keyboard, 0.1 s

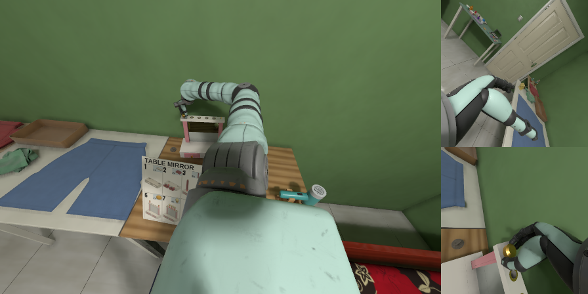R -181 465 710, 1 100 -1, -56 1 83, 28, tips 13 19 104, 18 60 105, 3 59 105. L -404 357 -122, -32 -1 95, 91 -29 30, 81, tips 13 10 103, 18 -89 104, 3 -89 105. Base. Head -80 45. Camera 720, 3 71 71, 100 -5 0

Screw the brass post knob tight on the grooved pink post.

R> d1 w1 q11
